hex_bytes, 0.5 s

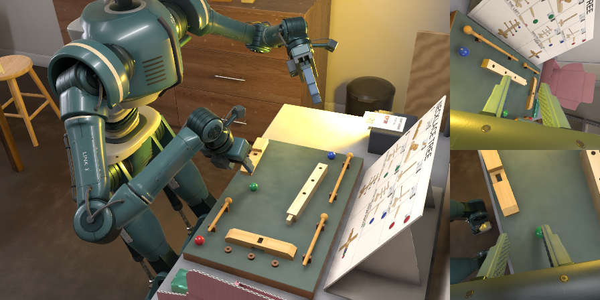R -8 755 982, 33 86 40, 86 -11 -50, 46. L 191 642 1115, 18 52 -83, -24 -80 -55, 40. Base. Camera 853, -4 58 81, 100 6 0

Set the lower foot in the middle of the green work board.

AA9738A579FF6246F69527997F599DA5D7A243AA35800800800
